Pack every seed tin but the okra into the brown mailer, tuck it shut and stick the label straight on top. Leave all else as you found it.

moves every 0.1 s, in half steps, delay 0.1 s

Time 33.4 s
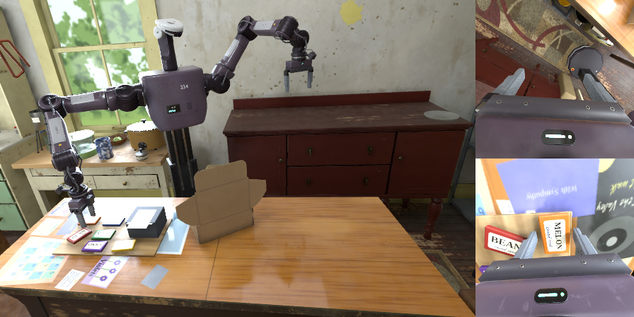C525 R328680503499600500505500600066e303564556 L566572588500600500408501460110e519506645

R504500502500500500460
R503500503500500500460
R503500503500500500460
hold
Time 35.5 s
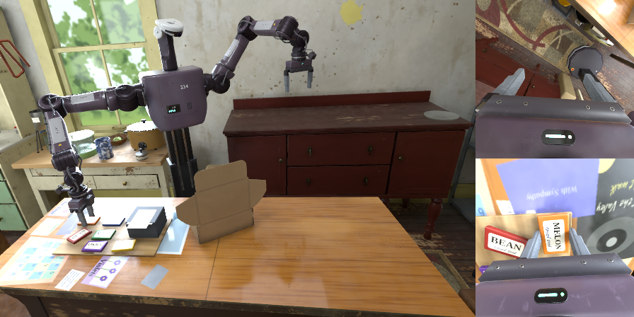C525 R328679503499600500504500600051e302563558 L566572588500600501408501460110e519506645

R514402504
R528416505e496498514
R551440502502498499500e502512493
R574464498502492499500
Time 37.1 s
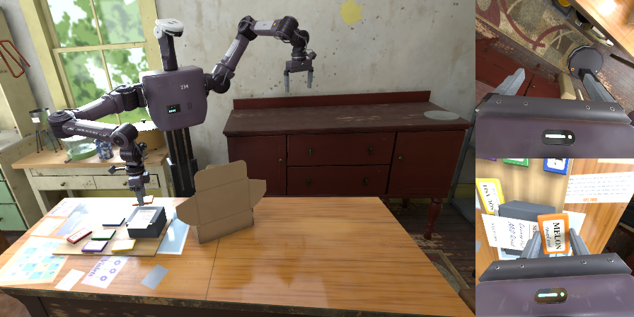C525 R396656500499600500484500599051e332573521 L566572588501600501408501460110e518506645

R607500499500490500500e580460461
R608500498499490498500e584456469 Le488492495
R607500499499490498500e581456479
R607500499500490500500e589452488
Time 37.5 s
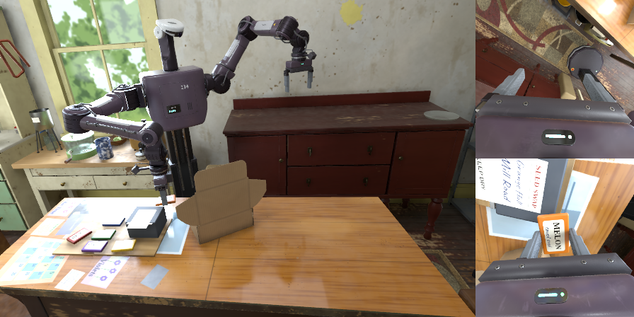C525 R419656499499600500476500597051e355565511 L566572588500600500408501460110e518506645

R607502499500490500500e590466495
R605500498500492500500e582488501
R607500496499490498500
R607504499499490498500
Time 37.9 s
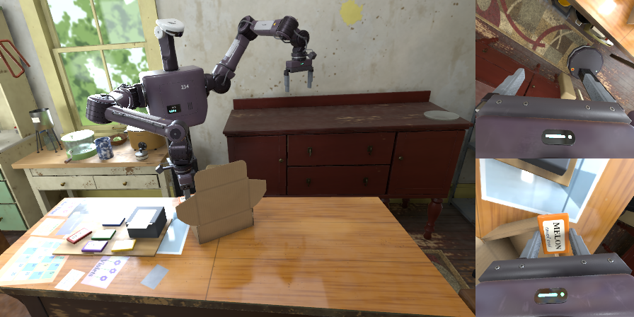C525 R446656498499600500468499595051e385559510 L566572588500600501408501460110e518506645

R607500499499490498500
R607500499500490500500
R608502498500490500500
R601502496497492500500
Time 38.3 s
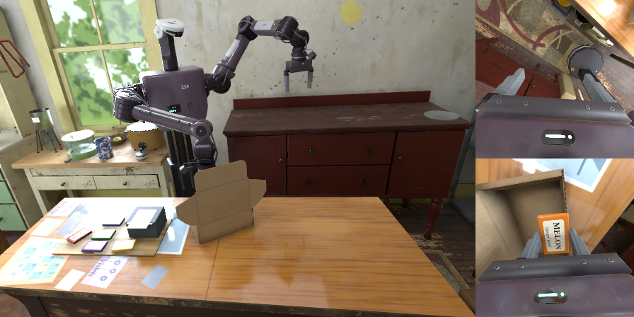C525 R466656498499600501461499592051e403561515 L566572588501600501408501460110e518506645

R563500497497496500500
hold
hold
hold
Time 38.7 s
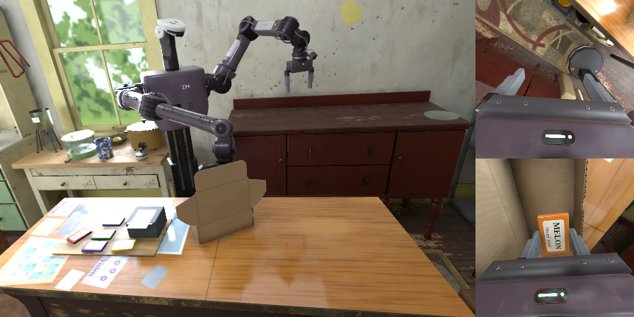C525 R480657498499600500458500591051e417564524 L566572588500600500408500460110e518506646

R503538497
R510576497499498498500
R514592498
R512586495
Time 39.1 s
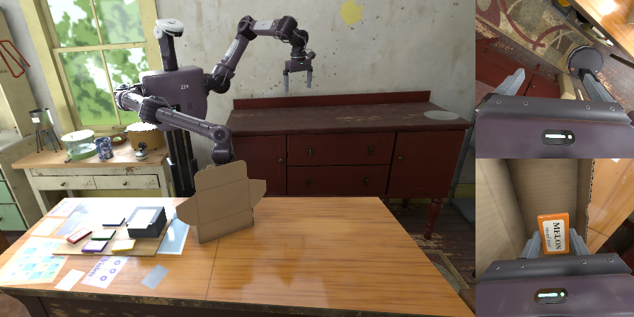C525 R480667496500600500457500590051e420572526 L566572588500600500408501460110e518506645

R506570498
R502550499499500498500
R502528499
R503512500500500500511
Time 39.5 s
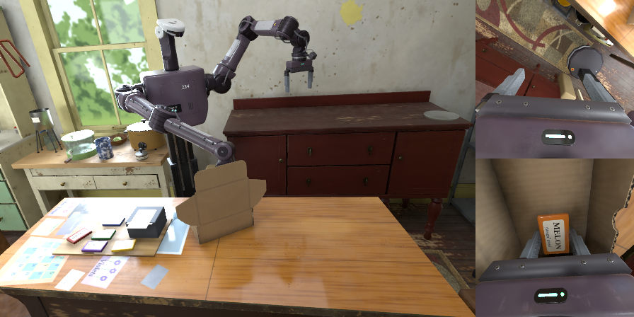C525 R481680496501600500457501590051e423580530 L566572588500600500408501460110e518506646

R504504502
R504504502
hold
hold
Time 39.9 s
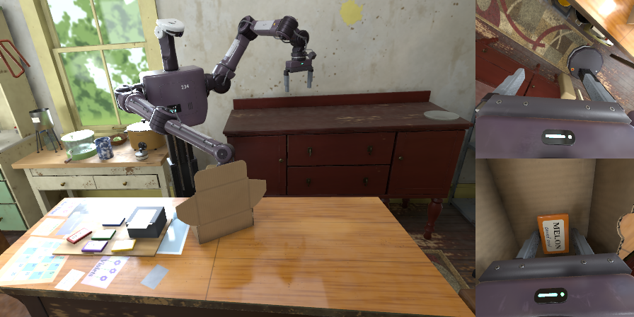C525 R481681496500600500457500590062e424581531 L566572588500600500408501460110e518506645

hold
R501456502e469458460
R501410502e458426447
R500394500
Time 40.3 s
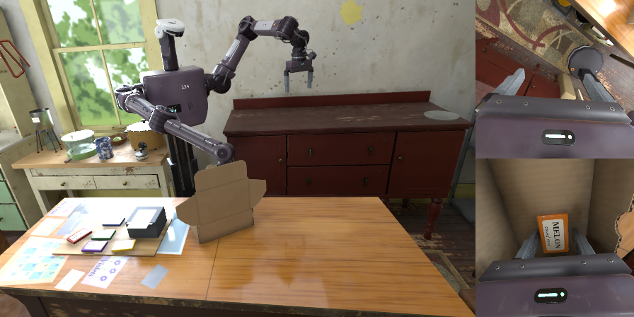C525 R481674496501600500457501590062e421573527 L566572588500600500408500460110e518506645

R493406504501500502504
R464434504501504502500
R433466504500508500500
R409488504500512500500
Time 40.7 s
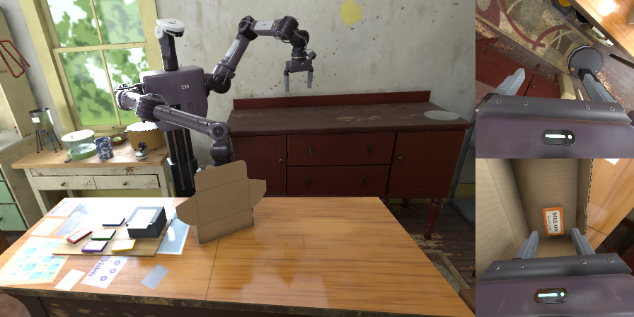C525 R475657496500600500459501591066e409562518 L566572588500600500408500460110e518506645

R399498504501512502500e374482449
R396500507501512502500e377484462
R397502508501512502500
R399502507500512500500
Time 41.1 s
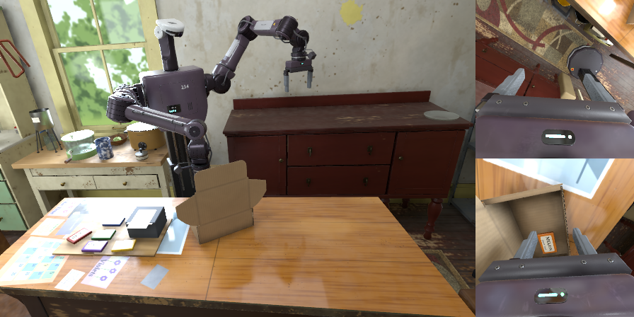C525 R452656496501600499468501595066e385559510 L565572588500600501408501460110e518506645

R399502507500512500500
R396502507501514502500
R396502507501514502500
R395502505501512502500e383496520
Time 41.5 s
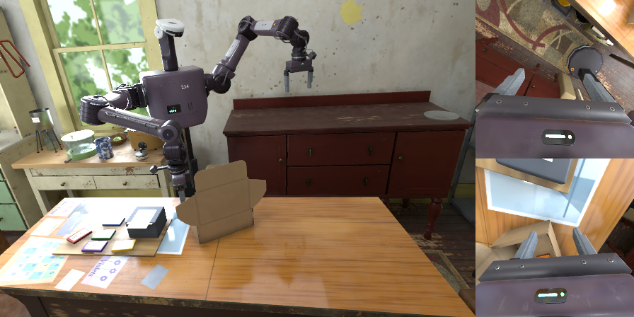C525 R429656497501600499477501597066e362559510 L566572588500600500408500460110e518506645

R397502505501512502500e385494529
R400502506500512500500
R399502507500512500500
R396502507501512502500
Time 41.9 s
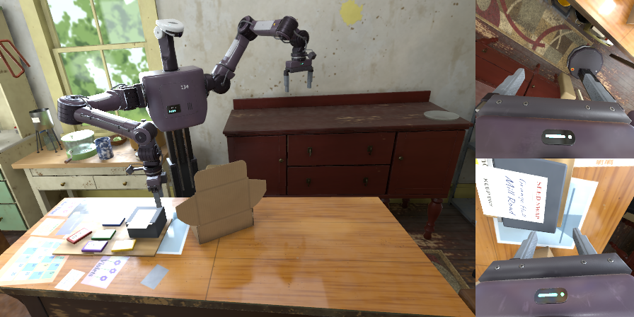C525 R409656498501600500485501599066e346558514 L566572588500600500408501460110e518506645

R397502505501512502500
R399500504498512501500
R397500505498512501500
R399502507501514502500
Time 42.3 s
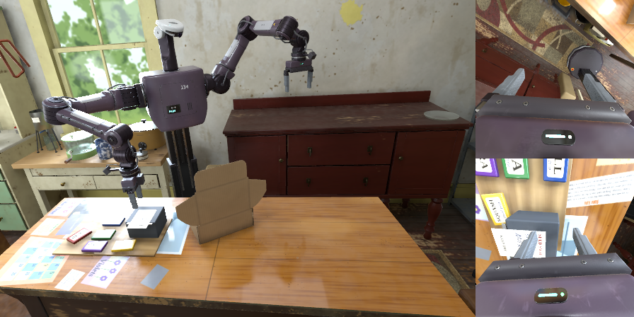C525 R383656498501600499496501600066e321562530 L566572588500600500408501460110e518506645

R399502507501514502500
R397500505500512500500
R405500505500512500500
R441500505
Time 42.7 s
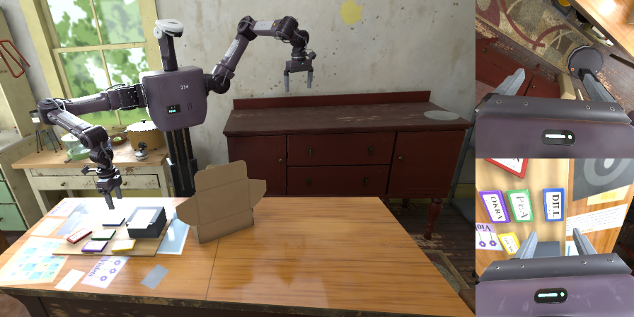C525 R360656499501600500506500600066e307567547 L566572588500600500408501460110e518506645

hold
hold
hold
hold
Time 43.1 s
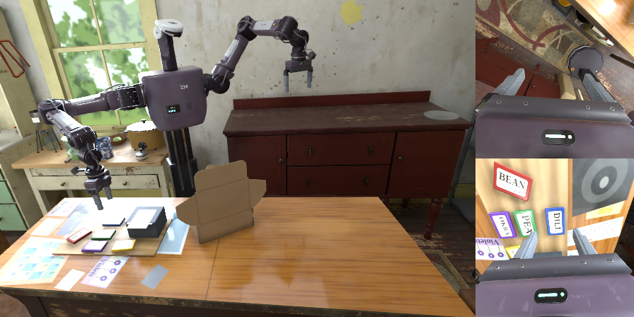C525 R355656499501600500508500600066e306567548 L566572588500600500408501460110e518506645

hold
R510534505498502501500
R517566504500504503500
R514580501
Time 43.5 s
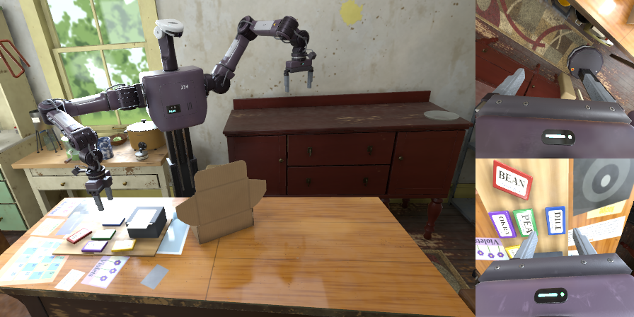C525 R356659499500600500508500600066e307567547 L566572588500600500408501460110e518506645

R508578501
R503566503
R501552504
R501530504
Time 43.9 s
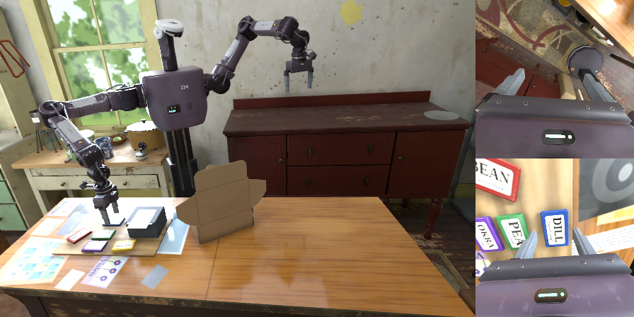C525 R357676499499600500509500600066e311568540 L566572588500600501408501460110e518506645

R501510504
R504502505
hold
R503500503500500500460
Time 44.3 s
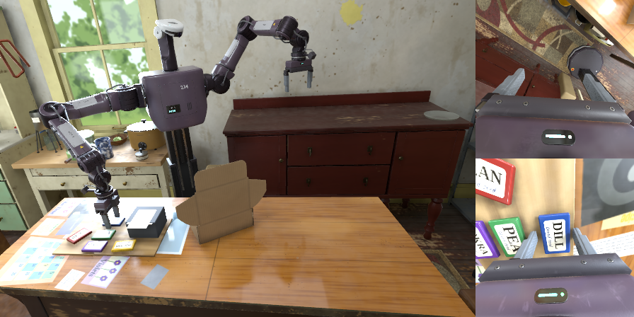C525 R357679499499600500509500600066e312568539 L566572588501600500408501460110e518506645

R503500503500500500460
R503500503500500500460
hold
R503500503500500500460
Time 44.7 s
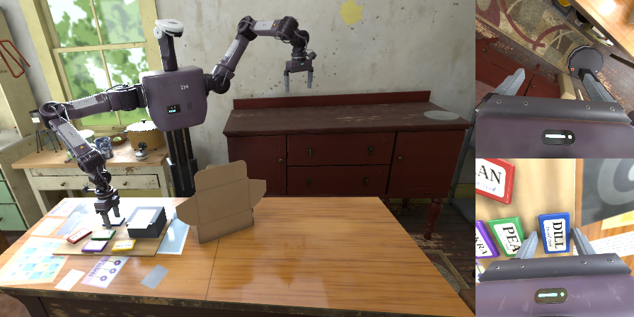C525 R357680499499600500509500600058e312568539 L566572588500600500408501460110e518506645

R503500503500500500490
R503500503500500500490
R503500503500500500490
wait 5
R503456503
R503412503
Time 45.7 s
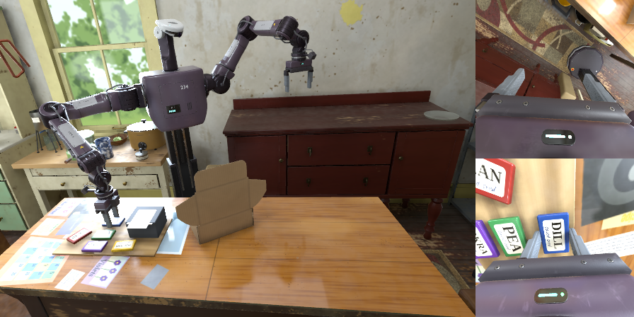C525 R357679499499600500509500600051e311568541 L566572588500600501408501460110e518506645

R507396505
R517406504
R548438498501494502500
R580472493501488502500
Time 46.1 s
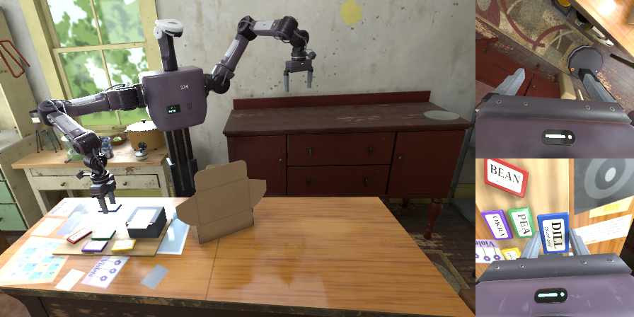C525 R359658499500600499509501600051e310566543 L566572588501600500408501460110e518506645

R600490489500486500500
R607498488500484500500
R607500491500484500500e563488439
R606500492500484500500
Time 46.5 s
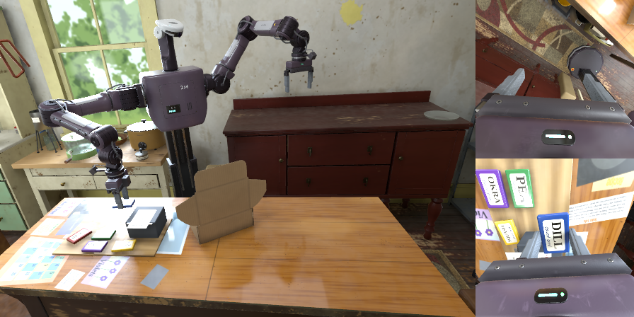C525 R378656496499600500499500600051e320564530 L566572588500600501408501460110e518506645

R606498492499484498500
R606500492499484498500
R607500491502484499500e573490462
R606500489500486500500e582480467
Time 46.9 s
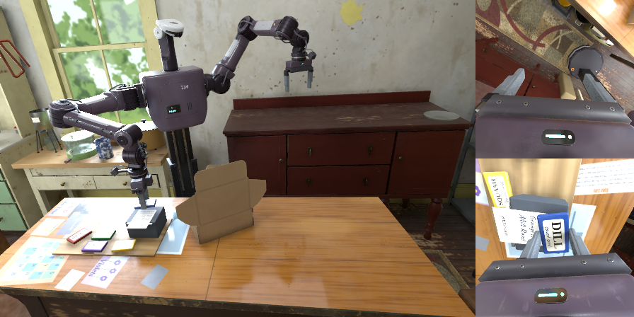C525 R401656494499600499486500599051e339562517 L566572588501600500408501460110e518506645

R606500489500486500500e583488474
R607502491500484500500e581500481
R606500489499484498500e576504488
R603500489499484498500e579506494
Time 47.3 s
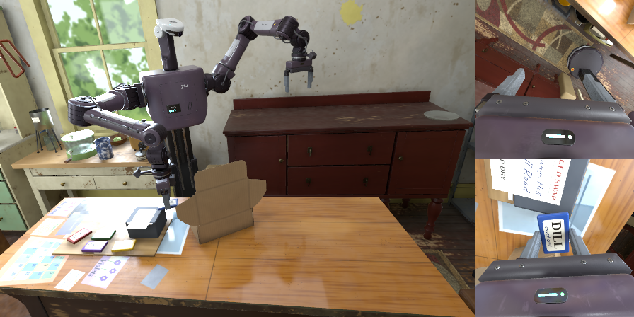C525 R424656491499600500475499597051e362559510 L566572588500600501408501460110e518506645

R604500490499484498500e581506500
R606500489499484498500
R606500489500484500500
R599500490500486500500
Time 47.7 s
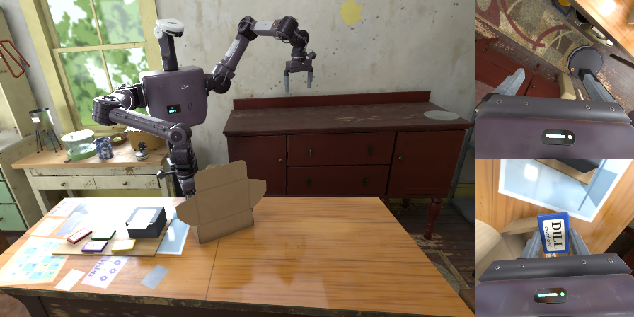C525 R450656488500600500462500592051e391561511 L566572588501600500408501460110e518506645

R561502495497492500500
hold
hold
hold
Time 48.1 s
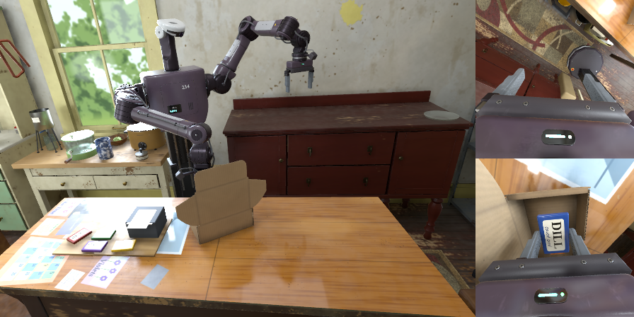C525 R461656487499600500457500590051e399562514 L566572588500600500408500460110e518506646

hold
hold
R507502502
R506502500
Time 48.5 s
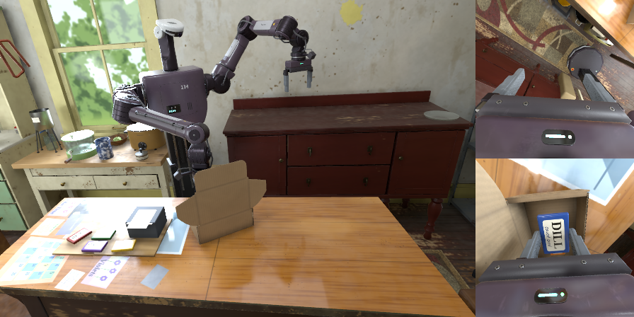C525 R460656486500600500457500590051e399562513 L565572588501600500408501460110e518506645

hold
hold
R498538501
R500576503
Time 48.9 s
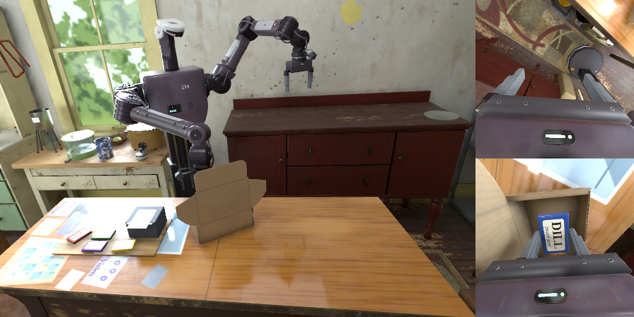C525 R461656486500600500457500590051e399562514 L566572588500600500408500460110e518506645

R500592506
R500586503500500500500
R501570502
R500550503
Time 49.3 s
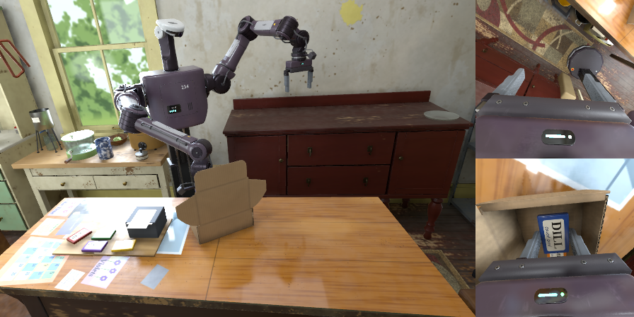C525 R460674486500600500457500590051e402573515 L566572588500600500408501460110e518506645

R500526503
R501510502499500498511
hold
hold
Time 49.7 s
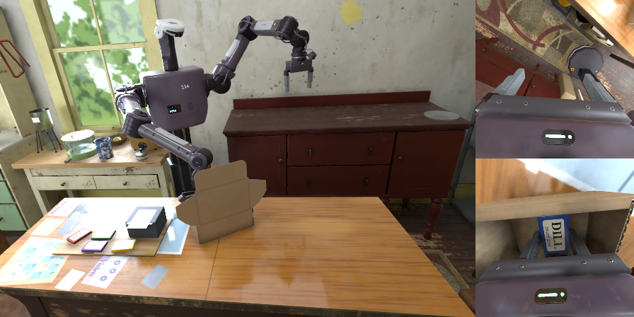C525 R460681486500600500457500590051e403577516 L566572588500600500408501460110e518506646

R501502502
hold
hold
hold
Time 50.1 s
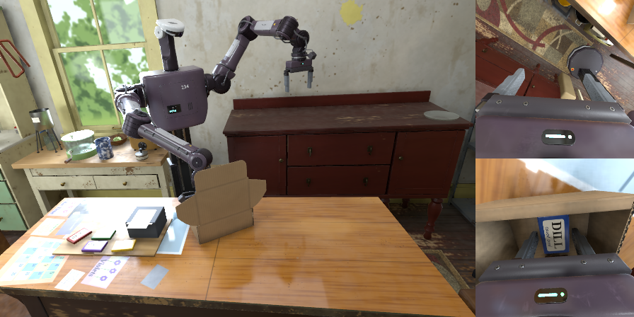C525 R460681486500600500457500590062e403577516 L566572588500600500408501460110e518506645

hold
hold
hold
R500500503
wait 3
R501458502e479468484
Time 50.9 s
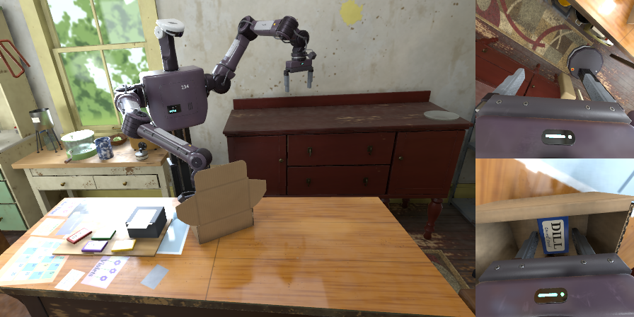C525 R460681486500600500457500590062e403577516 L566572588500600500408501460110e518506645

R501414502e468442477
R501398502500500500500e461438478
R494408502501500502504e460448484
R471432493501504502500e442460481
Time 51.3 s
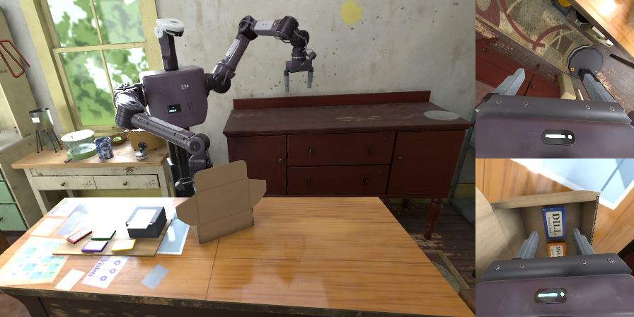C525 R459664486500600500457500590062e399567514 L566572588500600500408500460110e518506646

R442460484500508500500e419470479
R418486477500510500500
R408498475500510500500
R404500473501512502500
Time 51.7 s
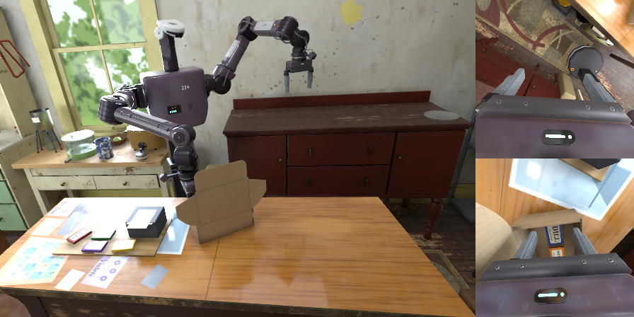C525 R445656482500600500462500593066e387560510 L566572588500600500408501460110e518507645

R404500473501512502500
R406500475500512500500
R406502475500512500500
R404502473500512500500e415494511
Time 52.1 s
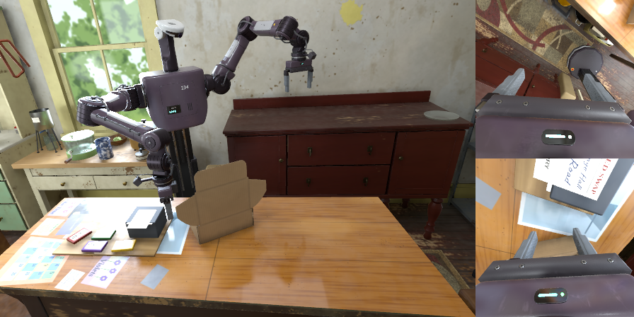C525 R421656475500600500472500596066e364560509 L566572588500600500408500460110e518507645

R404502473500512500500
R404500473500512500500
R406500475501512502500
R406500475500512503500
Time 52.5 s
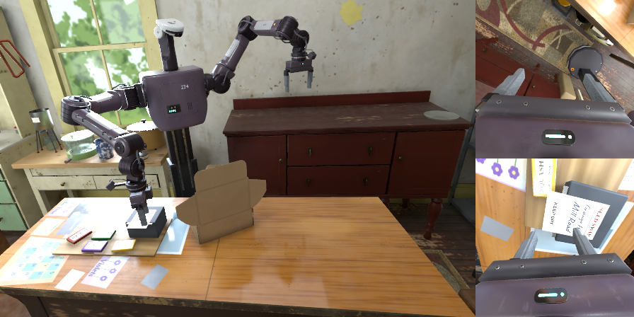C525 R400656468501600500481500598066e349559513 L566572588500600500408501460110e518506645

R404500473498512501500
R404500473500512500500
R413500477500510500500
R447500487500506500500
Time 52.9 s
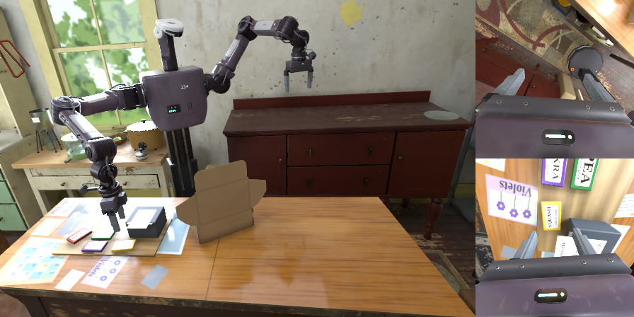C525 R381656462500600500489500599066e340559516 L566572588500600500408501460110e518506645

Re493500504
R504500505
hold
hold
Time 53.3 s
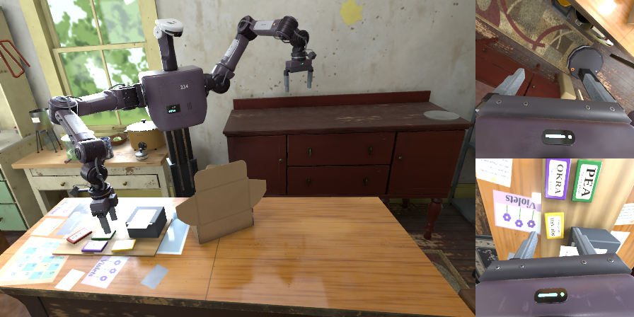C525 R376656461500600500490500600066e338559518 L566572588500600500408501460110e518506645

hold
hold
R500500506
hold
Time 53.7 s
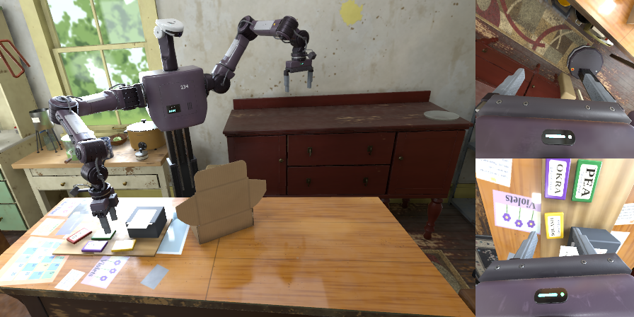C525 R376656461500600500490500600066e338559518 L566572588500600500408501460110e518506645

hold
hold
R511534501498506501500
R517568499498510501500
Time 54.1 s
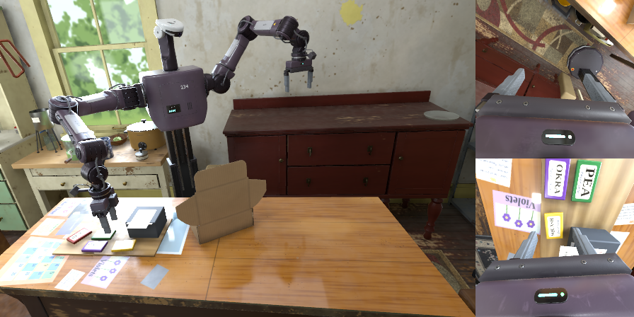C525 R377658461500600500492500600066e338560517 L566572588500600500408501460110e518506645

R514584501
R507578502
R501568504
R500552506
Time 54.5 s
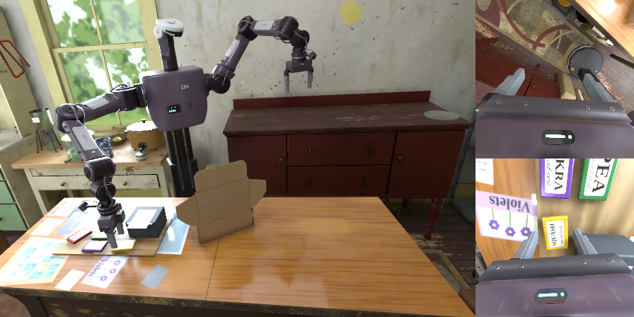C525 R379674460500600500495500600066e343566515 L566572588500600501408501460110e518506645

R501530504
R501510504
R501502504
R501500504500500500460
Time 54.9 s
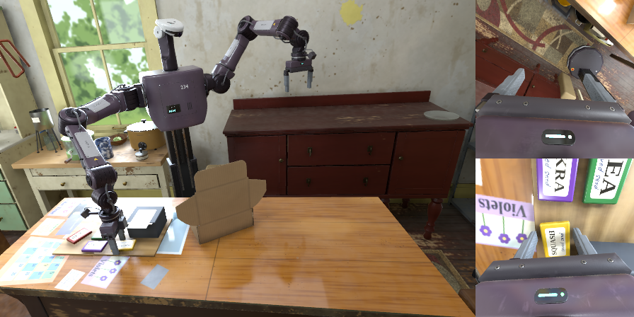C525 R378679460500600500495500600066e344570514 L566572588500600500408501460110e518506645

R501500504500500500460
R503500503500500500460
R501500504500500500460
R502500506500500500490e505502496
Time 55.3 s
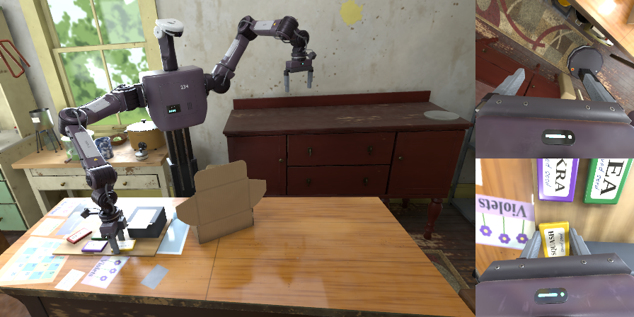C525 R378679460500600500494500600051e344570514 L566572588500600500408501460110e518506645

R502500506500500500490
R504500505500500500490
hold
R501500504
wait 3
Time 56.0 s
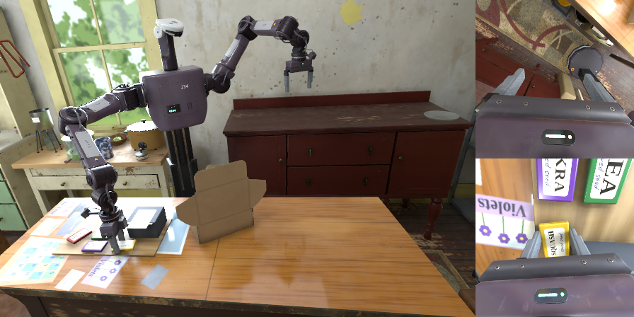C525 R378679461500600500494500600051e345569514 L566572588500600500408501460110e518506645

hold
R500478497
R501454489
R500442479
R501438476
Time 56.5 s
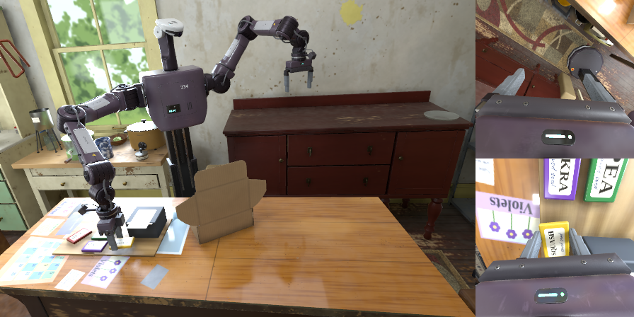C525 R378671457500600500494500600051e344566514 L566572588500600500408501460110e518506645

R508424485
R521418503
R552444524501496502500e509476498
R583476540501490502500e526488491
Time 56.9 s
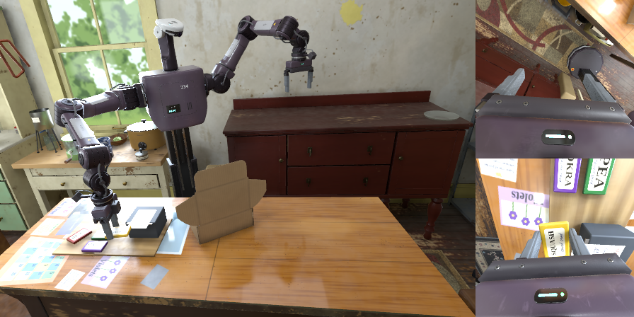C525 R381657456500600499494501600051e344561514 L566572588500600501408501460110e518506645

R601496546501488502500e538502486
R605502545500488500500e537506488
R605502545500488500500e542504488
R604502546500488500500
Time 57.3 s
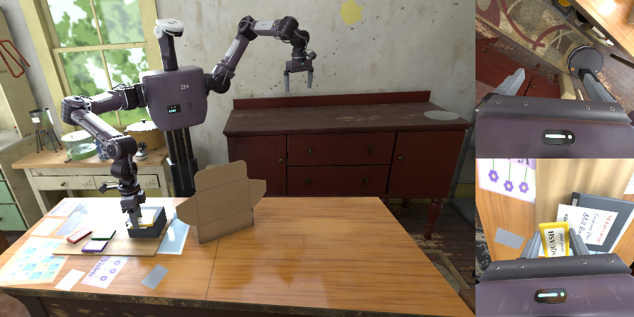C525 R403656465500600500485500599051e353559512 L566572588500600501408501460110e518506645

R602500547500490500500
R604500546500490500500
R604500543500488500500
R605502545502488499500e561502498
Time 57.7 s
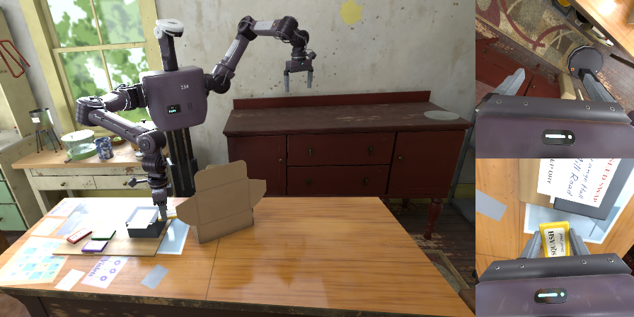C525 R428656475499600500476500597051e371560509 L566572588501600500408501460110e518506645

R605502545499490498500
R604500543499490498500
R603500544500488500500
R603500544500488500500
